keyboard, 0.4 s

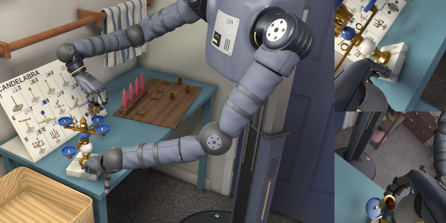R -248 665 1205, 0 100 0, 90 0 -44, 20, tips 15 29 124, 24 64 125, 6 63 125, -10 42 56, -22 41 51. L -214 849 1002, -18 98 9, 51 17 -84, 96, tips 15 12 123, 21 -99 126, 4 -106 125, -13 -107 122, -28 -104 102. Base. Camera 882, 1 49 87, 100 -3 0

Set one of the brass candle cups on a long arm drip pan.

R> f12 w1 x15 L> x1 index 0 0 -1
